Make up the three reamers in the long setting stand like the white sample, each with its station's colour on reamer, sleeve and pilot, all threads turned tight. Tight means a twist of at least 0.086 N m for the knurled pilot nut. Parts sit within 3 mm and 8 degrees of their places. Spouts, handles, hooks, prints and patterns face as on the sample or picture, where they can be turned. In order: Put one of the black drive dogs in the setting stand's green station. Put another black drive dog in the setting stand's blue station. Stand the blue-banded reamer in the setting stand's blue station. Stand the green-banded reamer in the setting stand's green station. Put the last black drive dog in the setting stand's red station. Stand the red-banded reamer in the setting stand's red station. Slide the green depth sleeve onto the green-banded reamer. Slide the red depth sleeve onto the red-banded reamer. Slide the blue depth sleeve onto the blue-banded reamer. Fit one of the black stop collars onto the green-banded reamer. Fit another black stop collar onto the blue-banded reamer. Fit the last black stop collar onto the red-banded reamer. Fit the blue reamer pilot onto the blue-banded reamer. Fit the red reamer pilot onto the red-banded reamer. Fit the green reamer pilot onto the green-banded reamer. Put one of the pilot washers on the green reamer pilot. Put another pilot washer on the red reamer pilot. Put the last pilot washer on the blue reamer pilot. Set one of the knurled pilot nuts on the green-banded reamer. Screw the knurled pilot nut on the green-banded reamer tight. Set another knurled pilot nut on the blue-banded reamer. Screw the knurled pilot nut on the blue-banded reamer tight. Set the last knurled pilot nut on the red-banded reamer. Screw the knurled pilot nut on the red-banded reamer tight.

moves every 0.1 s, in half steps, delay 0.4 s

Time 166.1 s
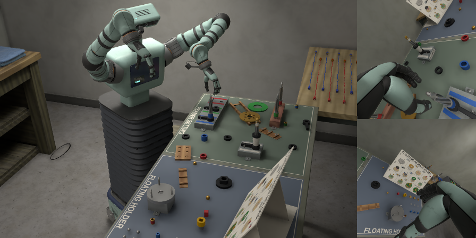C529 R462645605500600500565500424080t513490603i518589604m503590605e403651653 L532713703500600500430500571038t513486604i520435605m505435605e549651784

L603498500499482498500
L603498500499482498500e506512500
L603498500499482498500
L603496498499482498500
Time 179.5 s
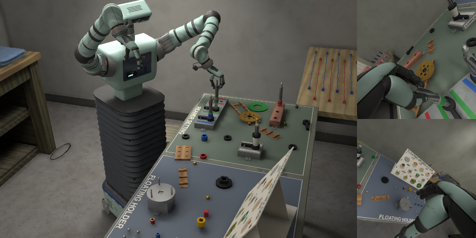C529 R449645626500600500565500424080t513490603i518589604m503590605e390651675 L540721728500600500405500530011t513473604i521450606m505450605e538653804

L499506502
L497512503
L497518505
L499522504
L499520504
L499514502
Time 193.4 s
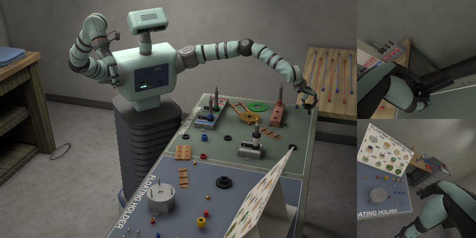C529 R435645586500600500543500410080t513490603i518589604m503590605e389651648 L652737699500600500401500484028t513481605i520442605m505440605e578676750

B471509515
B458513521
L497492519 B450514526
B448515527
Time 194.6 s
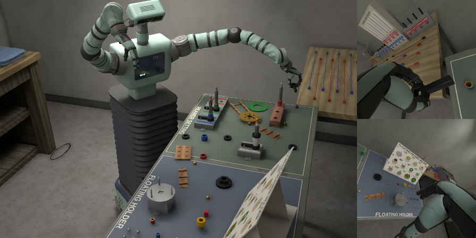C529 R448644624500600500555500416080t513490603i518589604m503590605e396651678 L649737763500600499404500471028t513481605i520442605m505440605e570676802

B450521527
B450521527
B456518523
B467513517
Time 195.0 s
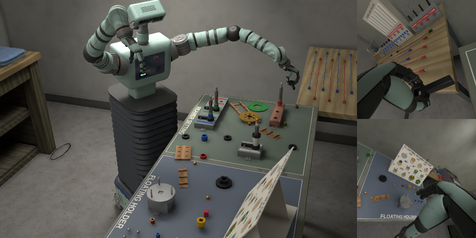C529 R454646635500600501559501419080t513490603i518589604m503590605e397650690 L648737785500600501406500466028t513481605i520442605m505440605e566675825

B481508510
hold
hold
hold
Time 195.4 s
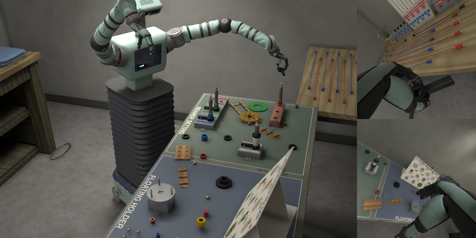C529 R460644661500600499564500423080t513490603i518589604m503590605e402651708 L643737823500600499408499460028t513481605i520442605m505440605e560676851

hold
hold
hold
hold
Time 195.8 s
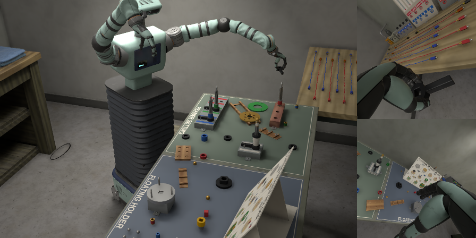C529 R462646659499600501565501424080t513490603i518589604m503590605e402651709 L643738823499600500409500459028t513481605i520442605m505440605e559676854

hold
hold
hold
L486494495500506500500
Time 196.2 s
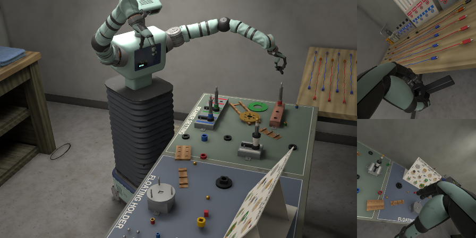C529 R461645661500600500565500424080t513490603i518589604m503590605e401651709 L643737825500600500409500459028t513481605i520442605m505440605e559676855

L474494488500512500500
L458496476500522500500
L445500465500530500500
L439500458498534501500
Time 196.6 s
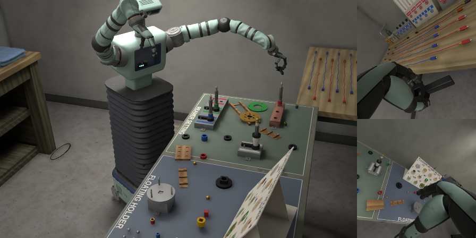C529 R461645660500600500565500424080t513490603i518589604m503590605e401651709 L642737823499600500408500461028t513481605i520442605m505440605e559675855

L437500457498536501500
L437500457500536500500
L437500459500536500500
L439502458498536501500
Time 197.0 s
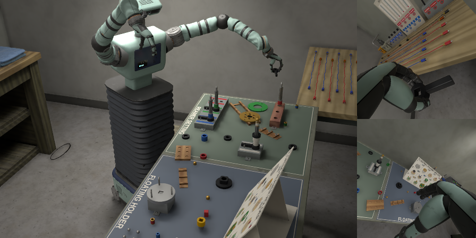C529 R461645661500600500565500424080t513490603i518589604m503590605e401651709 L632738816500600500402500480028t513481605i520442605m505440605e557672863

L440502460501536502500e497494505
L437502459501536502500e497492503
L439500458498534501500
L439500458498534501500
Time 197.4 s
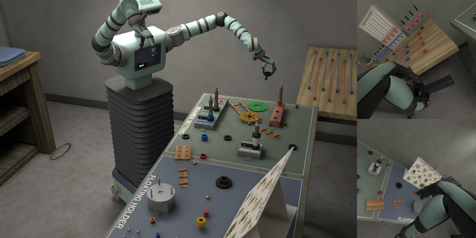C529 R461645660500600500565500424080t513490603i518589604m503590605e401651709 L621739808501600500400501504028t513481605i520442605m505440605e556671867

L439500458501536502500
L439500458501536502500
L440502460500536500500
L440502460498536501500
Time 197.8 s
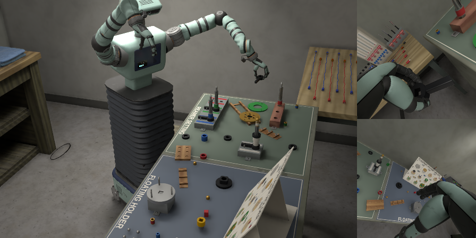C529 R461645660500600500565500424080t513490603i518589604m503590605e401651709 L606740797500600500406500534028t513481605i520442605m505440605e555670870

L439500458498534501500
L439500458500534500500
L439500458501536502500e506498474
L439502458501536502500e505494472
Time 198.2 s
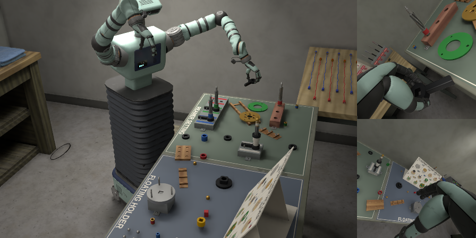C529 R461645660500600500565500424080t513490603i518589604m503590605e401651709 L593742788500600500419500558028t513481605i520442605m505440605e555670869

L439500458498534501500
L440500460498534501500
L438502460500536500500
L440502460500536500500
